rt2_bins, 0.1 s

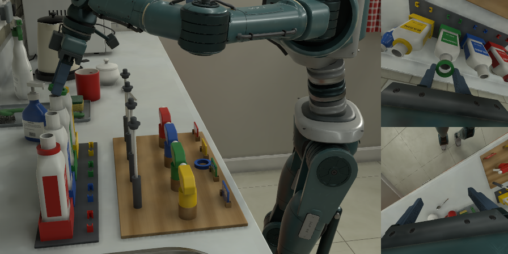R 371 -190 317, 0 0 -100, 0 100 0, 110. L 603 331 222, 38 15 -91, -38 92 0, 41. Base. Camera 166 1354 569, 13 -91 -38, -99 -14 0

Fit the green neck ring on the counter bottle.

0 128 128 128 128 128 128 0 129 128 127 128 128 128 183 128 128 128
